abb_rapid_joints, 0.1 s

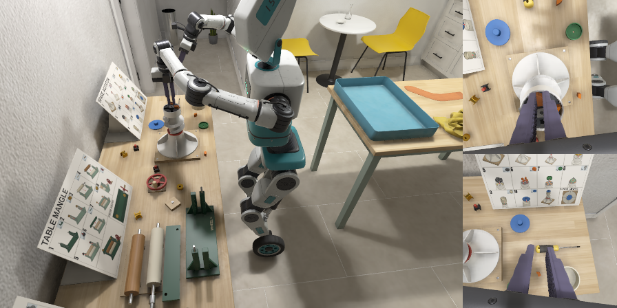R joints 117 63 -88 115 -91 95 59, 479 -301 1110, 43 -6 -90, -14 -99 0, 21. L joints 104 -7 -86 54 -80 100 -23, 497 -71 1048, 0 0 -100, -100 -8 0, 11. Torso joints 350. Base. Camera 269 1071 1791, -4 -72 -69, -100 5 1
T_ROB_R: MoveAbsJ [116.5,63.3,-88.3,115.0,-90.8,94.7,58.9], vmax, fine, tool0;
T_ROB_R: g_MoveTo 21.2;
T_ROB_L: MoveAbsJ [104.3,-7.2,-85.8,54.4,-79.9,100.1,-22.6], vmax, fine, tool0;
T_ROB_L: g_MoveTo 10.7;
Set_torso [349.6];
Set_base [0.0,0.0,0.0];

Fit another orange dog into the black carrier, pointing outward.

T_ROB_L: MoveAbsJ [103.9,-7.0,-86.0,54.9,-80.1,99.7,-22.4], vmax, fine, tool0;
T_ROB_L: g_MoveTo 0.0;
